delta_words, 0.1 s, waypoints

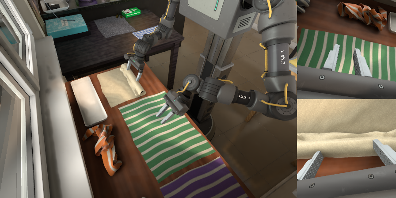R -115 748 873, -34 93 -12, -59 -11 80, 110. L 53 629 427, -63 71 -33, -46 0 89, 31. Camera 1606, -1 76 65, 100 1 0

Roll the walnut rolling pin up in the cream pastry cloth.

R left 10 up 2 near 4 tipnear 2 cw 10 tipright 1 open 1 L left 1 tipright 1 close 1
